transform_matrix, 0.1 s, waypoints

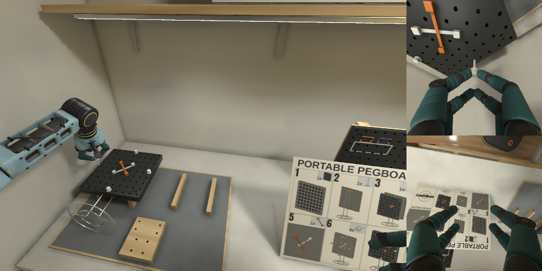R 382 -212 1155, 32 11 -94, -32 95 0, 55, tips 19 -36 131, 19 35 131, -19 36 131, -19 -36 131. L 501 599 1036, 22 37 -90, -87 50 0, 7, tips 19 12 130, 19 -11 130, -19 -6 128, -19 6 128. Base. Head 21 34. Camera 135 33 1486, 77 30 -57, 36 -93 0
right matrix: -0.891 -0.321 0.321 0.382 -0.303 0.947 0.108 -0.212 -0.339 -0.001 -0.941 1.155; gripper: 0.055; thumb: 0.019 -0.036 0.131; index: 0.019 0.035 0.131; middle: -0.019 0.036 0.131; ring: -0.019 -0.036 0.131
left matrix: -0.449 -0.867 0.215 0.501 -0.783 0.498 0.374 0.599 -0.431 -0.001 -0.902 1.036; gripper: 0.007; thumb: 0.019 0.012 0.130; index: 0.019 -0.011 0.130; middle: -0.019 -0.006 0.128; ring: -0.019 0.006 0.128
base: 0.000 0.000 0.000
head: 0.369 0.599

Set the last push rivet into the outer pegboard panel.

right matrix: -0.891 -0.321 0.321 0.383 -0.302 0.947 0.109 -0.212 -0.339 0.000 -0.941 1.155; gripper: 0.056; index: 0.019 0.036 0.131; middle: -0.019 0.035 0.131; ring: -0.019 -0.035 0.131
left matrix: -0.459 -0.859 0.227 0.521 -0.769 0.512 0.382 0.626 -0.444 0.001 -0.896 1.023; gripper: 0.000; thumb: 0.019 0.002 0.126; index: 0.019 0.006 0.123; middle: -0.019 0.005 0.123; ring: -0.019 -0.004 0.123
base: 0.000 0.000 -0.001
head: 0.353 0.605
